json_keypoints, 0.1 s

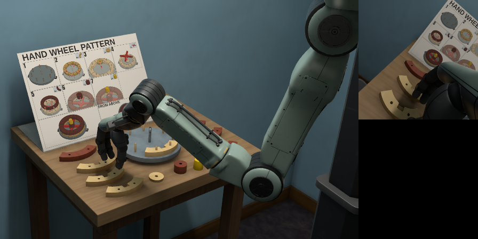R 481 316 69, 0 -1 -100, 99 13 0, 38, tips 20 28 148, 31 85 150, 8 85 150, -14 49 79. Base. Camera -702 858 854, 75 -48 -45, -51 -86 6
{"arm": {"points": [481.1, 316.3, 188.7, 452.3, 311.9, 68.7, 510.0, 319.3, 68.7], "thumb": [19.7, 27.7, 148.3], "index": [30.6, 84.8, 150.1], "middle": [7.9, 85.1, 149.7], "ring": [-13.5, 48.8, 79.2]}, "base": [0.0, 0.0, 0.000]}

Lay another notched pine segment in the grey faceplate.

{"arm": {"points": [478.3, 332.0, 174.4, 449.4, 328.4, 54.4, 507.0, 335.9, 54.4], "thumb": [19.8, 27.6, 148.3], "index": [30.6, 85.2, 150.1], "middle": [7.8, 85.5, 149.7], "ring": [-13.5, 48.8, 78.9]}, "base": [0.1, 0.0, 0.000]}
